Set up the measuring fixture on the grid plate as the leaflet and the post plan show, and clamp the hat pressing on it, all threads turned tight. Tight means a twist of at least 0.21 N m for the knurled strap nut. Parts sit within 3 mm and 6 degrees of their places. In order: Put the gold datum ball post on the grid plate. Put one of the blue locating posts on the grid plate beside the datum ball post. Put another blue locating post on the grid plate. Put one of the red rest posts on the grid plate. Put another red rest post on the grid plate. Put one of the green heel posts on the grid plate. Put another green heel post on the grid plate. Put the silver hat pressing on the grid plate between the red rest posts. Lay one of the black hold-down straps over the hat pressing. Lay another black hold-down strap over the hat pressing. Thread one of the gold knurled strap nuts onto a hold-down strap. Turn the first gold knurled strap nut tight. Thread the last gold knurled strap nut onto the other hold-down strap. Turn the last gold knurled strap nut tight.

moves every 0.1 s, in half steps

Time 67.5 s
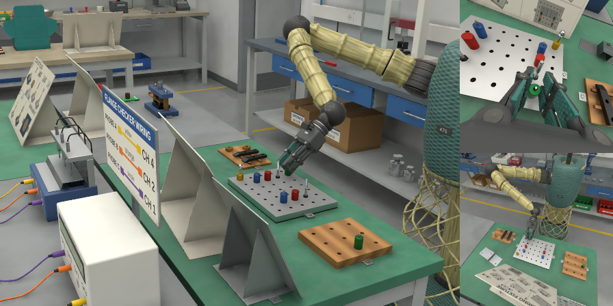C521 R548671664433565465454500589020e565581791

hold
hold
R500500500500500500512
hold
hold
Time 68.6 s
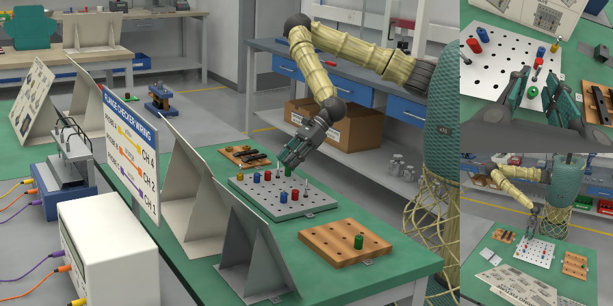C521 R548665664433565465453500588033e567577793

R527428460
R536446427
R539470405
R538488397
R538498399500500502500
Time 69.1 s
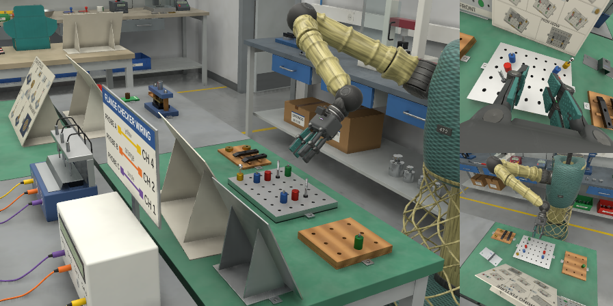C521 R557653644433565465454500589040e567566772

R536500399
R538500395
R538500397
R538498397
R536498397498500502500e514510396
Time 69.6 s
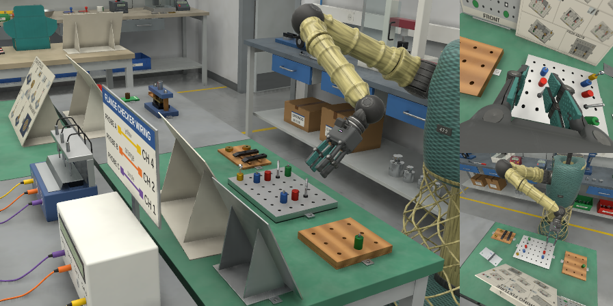C521 R567653616432565465454500589040e569564739

R538500397e518512397
R536502397
R538498397
R538500399
R536498397498498502500
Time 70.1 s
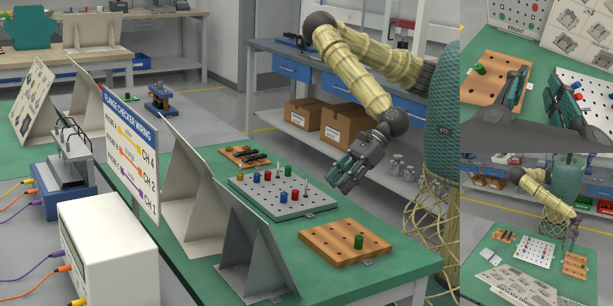C521 R577653588432564465454500589040e576567711

R536498397
R536502399
R534506397
R527514406
R519526421
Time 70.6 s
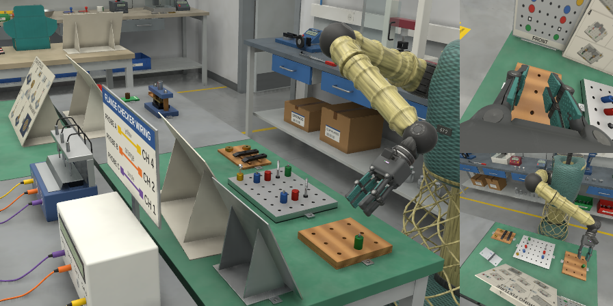C521 R586655560431564465454499589040e587574686

R506530449
R497526476
R495514495
R496504500498500502500
hold
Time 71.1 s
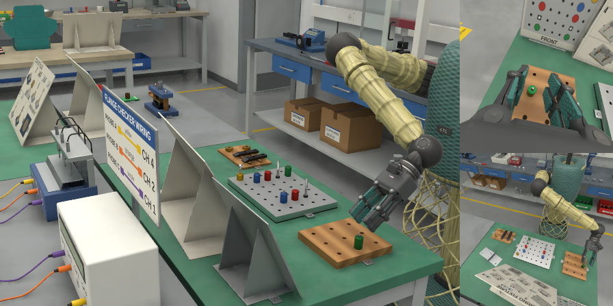C521 R587660552431563464454500589040e590579679

hold
hold
hold
R500498502
hold
hold
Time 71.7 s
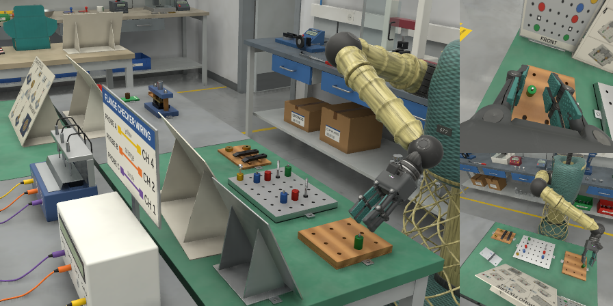C521 R587660553431563464454500589040e590579679

hold
R496510497
R491522495
R487540493
R487548492
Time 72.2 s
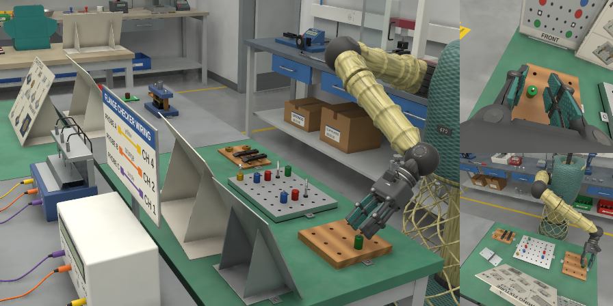C521 R584666551431563464454499589040e590582678

R491542493
R496528497
R500514500
R500504500
hold
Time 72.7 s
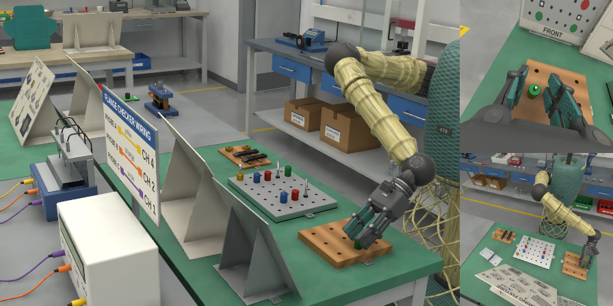C521 R583671551431563464454500589040e589586677

R500500500500500500461
hold
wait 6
R502498500
hold
hold
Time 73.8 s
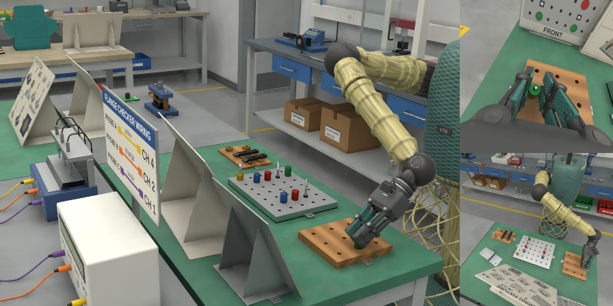C521 R584671551431563464454500589020e590586677

hold
R500486500
R500470500
R500448504
R499432510
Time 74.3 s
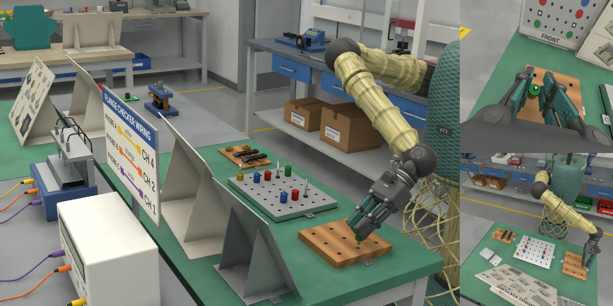C521 R584663551431563464454500589020e590583678

R493418529
R488418552
R483436579
R478462597500500500500
R476484606
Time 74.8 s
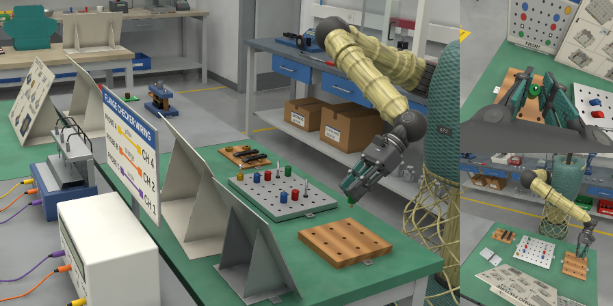C521 R580647570431562463453500588020e583569696

R475496608
R477502608
R477502608
R477502610
R475502610
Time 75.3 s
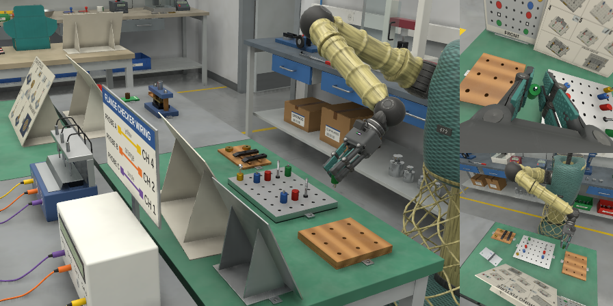C521 R573647599431562463453500588020e574564722

R475504610
R477510608
R480528599
R481548589
R485568562
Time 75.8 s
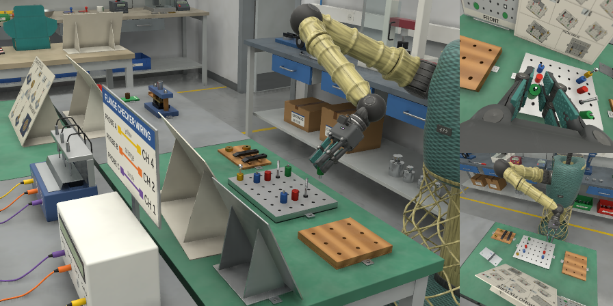C521 R568654626431562463453500588020e568565747

R492576533
R497562512
R502538502
R502518502
hold
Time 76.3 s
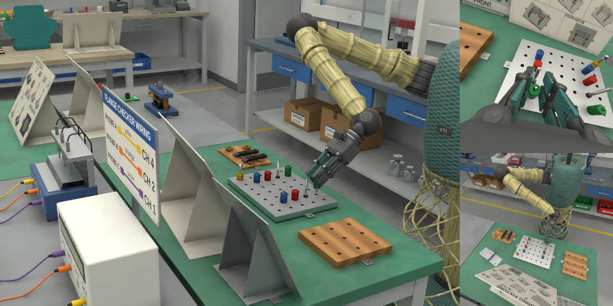C521 R567666629431562464454500589020e565572747

hold
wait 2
R502500498
R502504498
R502506498
R500508498
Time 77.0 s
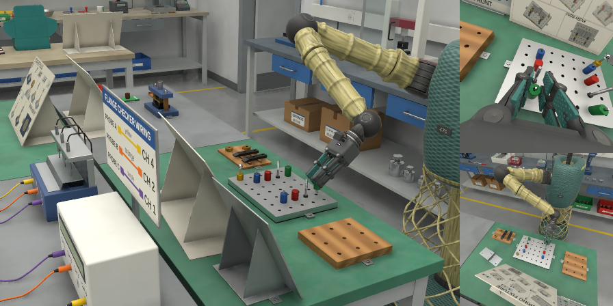C521 R567667628431563464454500589020e564573747

R500508498
R502508500
R502508500
R502508500
R500510498
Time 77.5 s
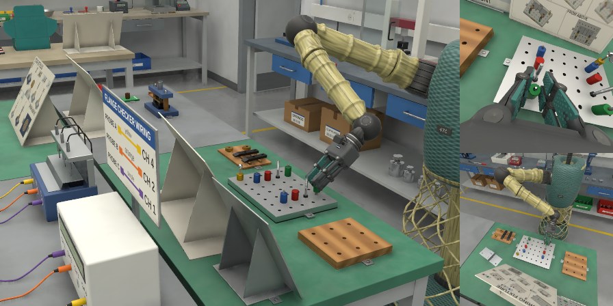C521 R567669629431563464454500589020e564574746

R500510498
R502508500
R502508500
R502508500
hold
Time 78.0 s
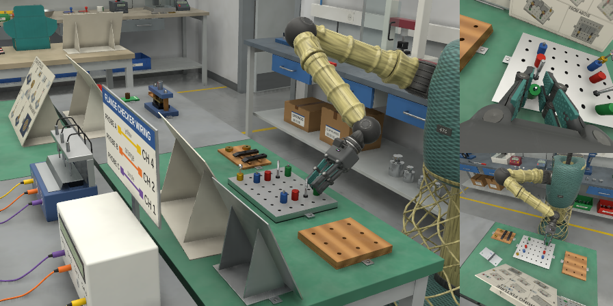C521 R567672629431562464454499589020e563576745

hold
R500500498500500498512
hold
R500500500
hold
R500498500
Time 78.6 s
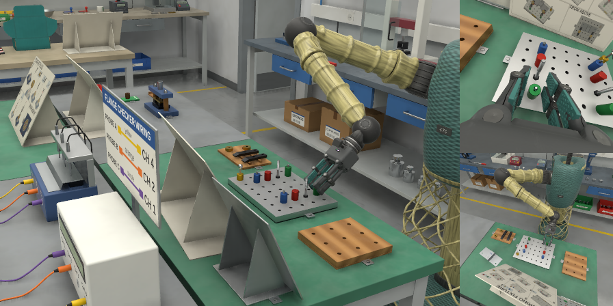C521 R567672628431563464454500589033e563576745

R500488500
R502474500
R502448504
R499430510500500500529
R477430527500502500500
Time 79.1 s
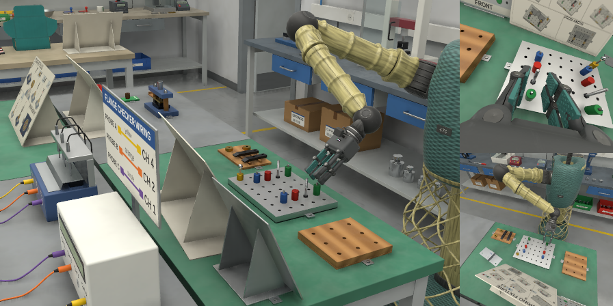C521 R567662629431563464454500589034e565570750

R449442544500504500500
R428464553500506500500
R418484556500508500500
R414498555500506500500
R412500555500506502500
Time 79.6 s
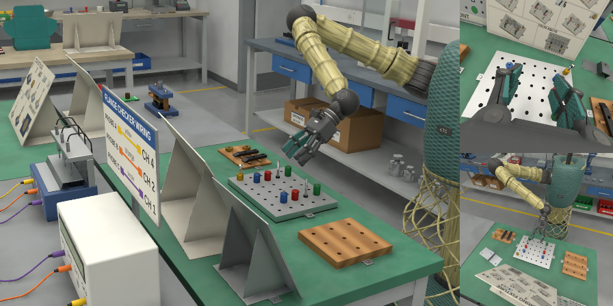C521 R548653643430563467458500591062e566568771

R412500557500508502500
R414498555500506500500
R414498553500506500500
R416500554500506500500
R414500555500506500500
